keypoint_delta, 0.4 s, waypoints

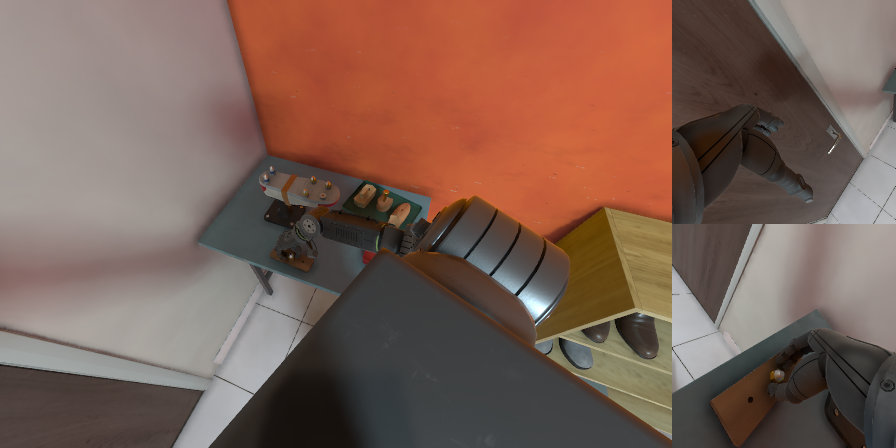R -147 733 403, 1 100 0, -100 1 6, 27, tips 12 20 105, 20 59 105, 5 59 105, -8 34 55, -18 33 50. L -521 -29 -199, 0 100 0, 76 0 -65, 81, tips 13 10 103, 18 -89 104, 3 -89 105, -11 -90 102, -24 -88 86. Base. Head -50 54. Camera 1523, 0 81 58, 100 0 0

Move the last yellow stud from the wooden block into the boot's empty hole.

R500500500488500500511500499t500506500i500493500m500496500r500500499l500500500 L500500500 B500500500
